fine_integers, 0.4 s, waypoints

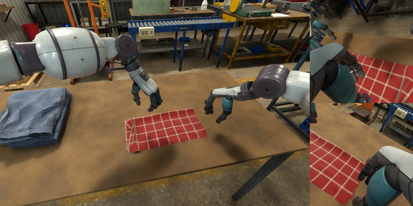R 614 -362 128, -9 16 -98, 98 19 -6, 41, tips 21 28 153, 30 89 154, 6 89 154. L 712 -72 154, 10 8 -99, 59 80 12, 41, tips 21 -27 154, 30 -89 154, 6 -89 155. Base. Head -12 41. Camera 219 -17 599, 74 -15 -66, -20 -98 0
61374,-36244,12770,-18962,-22762,-1012,4073,2122,2775,15282,2978,8874,15447,554,8903,15446,71220,-7163,15447,9535,29114,1597,4088,2117,-2742,15355,2987,-8861,15446,616,-8878,15484,0,0,0,-2018,7207

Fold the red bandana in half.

61415,-34988,11476,-13386,-27083,-456,4062,2175,2842,15280,2975,8824,15516,555,8976,15446,73383,-15235,14326,7131,30585,1097,4110,2133,-2713,15358,2984,-8868,15443,619,-8885,15480,2,10,0,-2015,7207
